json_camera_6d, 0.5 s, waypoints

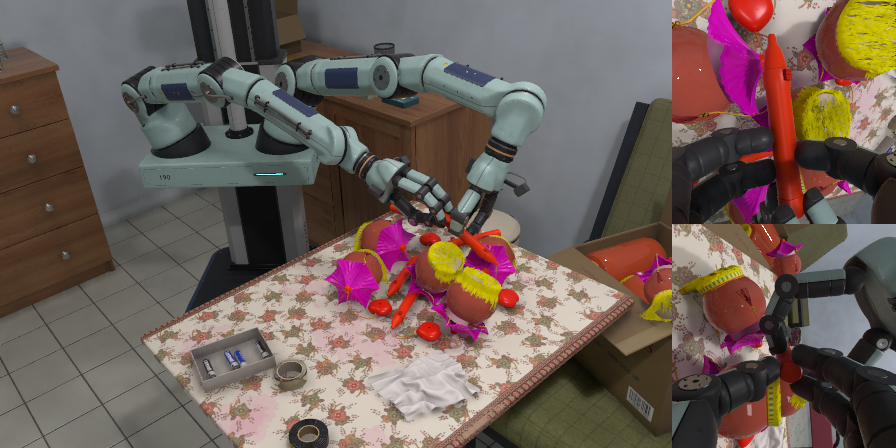R 216 -17 1350, 77 57 -29, 11 -56 -82, 7, tips 0 -14 176, 15 16 177, -15 17 178. L 256 20 1334, -36 87 34, -48 14 -86, 15, tips 0 20 158, 15 -18 160, -15 -17 159. Camera 1562, -8 -86 -50
{"right": {"position": [0.216, -0.017, 1.350], "rotation": [0.631, -0.599, 0.493, 0.106, -0.563, -0.819], "gripper": 0.007, "thumb": [0.000, -0.014, 0.176], "index": [0.015, 0.016, 0.177], "middle": [-0.015, 0.017, 0.178]}, "left": {"position": [0.256, 0.020, 1.334], "rotation": [0.796, 0.480, -0.370, -0.485, 0.139, -0.864], "gripper": 0.015, "thumb": [0.000, 0.020, 0.158], "index": [0.015, -0.018, 0.160], "middle": [-0.015, -0.017, 0.159]}}

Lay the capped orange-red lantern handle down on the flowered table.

{"right": {"position": [0.216, -0.016, 1.349], "rotation": [0.641, -0.637, 0.428, 0.054, -0.519, -0.853], "gripper": 0.000, "thumb": [0.000, -0.004, 0.172], "index": [0.015, 0.009, 0.175], "middle": [-0.015, 0.008, 0.175]}, "left": {"position": [0.256, 0.019, 1.334], "rotation": [0.794, 0.481, -0.372, -0.486, 0.136, -0.863], "gripper": 0.000, "thumb": [0.000, 0.009, 0.152], "index": [0.015, -0.008, 0.155], "middle": [-0.015, -0.009, 0.155]}}
